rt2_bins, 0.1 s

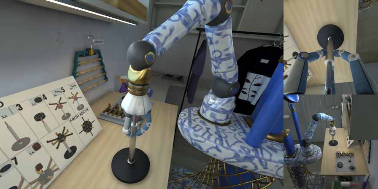R 383 342 1017, 1 0 -100, -76 65 -1, 16, tips 0 -20 145, 12 9 146, -12 6 144. Base. Camera 278 676 1316, 24 -88 -41, -95 -30 9

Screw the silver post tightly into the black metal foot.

0 128 128 128 128 128 87 252 128 128 128 128 128 128 128 128 128 128 128 128
